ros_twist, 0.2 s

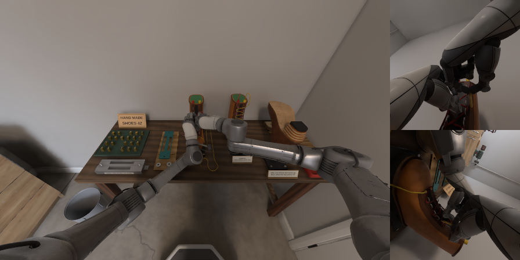R 707 -45 197, 97 9 -24, -10 99 -3, 0, tips 19 45 124, 19 60 125, 7 47 72, -11 44 65. L 729 -3 189, 98 -22 0, -11 -46 -88, 0, tips 18 -43 122, 20 -58 124, 7 -47 80, -11 -44 72. Base. Head 0 42. Camera 128 -2 618, 75 0 -67, 0 -100 0

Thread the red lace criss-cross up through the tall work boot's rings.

right_twist: {linear: {x: 0.020, y: -0.001, z: -0.015}, angular: {x: 0.00, y: 0.01, z: 0.00}}
right_gripper: {position: 0.000}
right_thumb: {thumb_x: 0.000, thumb_y: 0.000, thumb_z: 0.000}
right_index: {index_x: 0.000, index_y: 0.000, index_z: 0.000}
right_middle: {middle_x: 0.000, middle_y: 0.000, middle_z: 0.000}
right_ring: {ring_x: 0.000, ring_y: 0.000, ring_z: 0.000}
left_twist: {linear: {x: 0.028, y: -0.010, z: -0.010}, angular: {x: 0.00, y: 0.02, z: 0.00}}
left_gripper: {position: 0.000}
left_thumb: {thumb_x: -0.002, thumb_y: -0.003, thumb_z: -0.005}
left_index: {index_x: -0.001, index_y: 0.005, index_z: -0.006}
left_middle: {middle_x: 0.000, middle_y: 0.001, middle_z: -0.006}
left_ring: {ring_x: 0.000, ring_y: 0.000, ring_z: -0.006}
cmd_vel: {linear: {x: 0.008, y: 0.000}, angular: {z: 0.00}}
head: {pan: 0.00, tilt: 0.00}
